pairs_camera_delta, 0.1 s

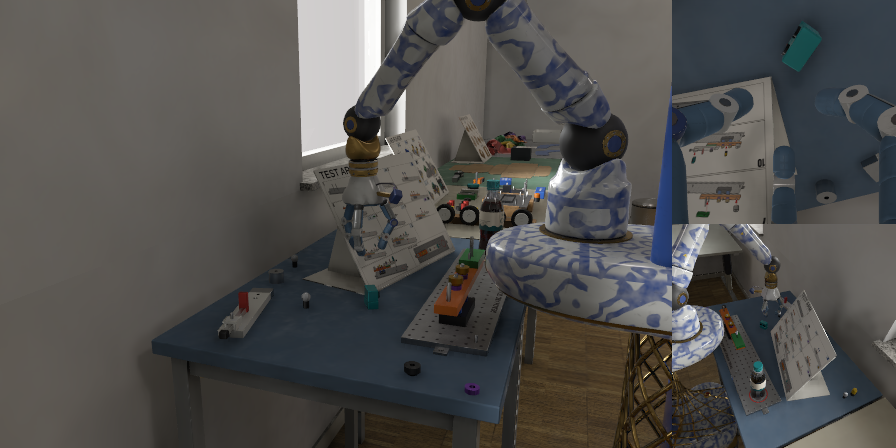R 62 44 1181, 5 96 26, -98 9 -16, 50, tips 0 -33 146, 29 16 146, -29 17 147. Base. Camera 445, -2 -97 -24

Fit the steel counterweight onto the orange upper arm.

position x=-6 y=-1 z=+2 rotation rx=-0.2 ry=-3.6 rz=-1.1 grip=+1 thumb thumb_x=+0 thumb_y=+0 thumb_z=+0 index index_x=+0 index_y=+0 index_z=+0 middle middle_x=+0 middle_y=+0 middle_z=+0
